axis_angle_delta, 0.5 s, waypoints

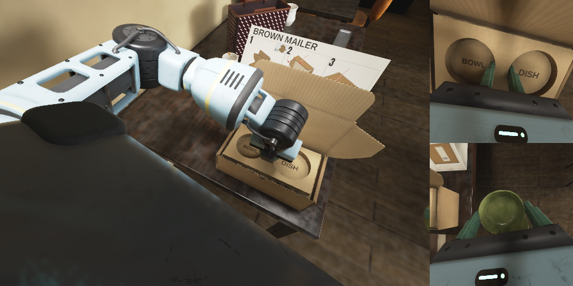R 514 -320 180, 53 17 -83, 31 -95 1, 92. L 493 62 96, 28 1 -96, 10 -99 2, 27. Base. Head 35 57. Camera 183 41 565, 45 31 -84, 58 -82 0

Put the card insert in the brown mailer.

right position: 0.0 0.0 0.0; gripper: 8.2
left position: -0.3 -0.1 -6.5; rotation: 0.99 0.15 0.00 2.2; gripper: 0.0
base: 0.0 0.0 0.0
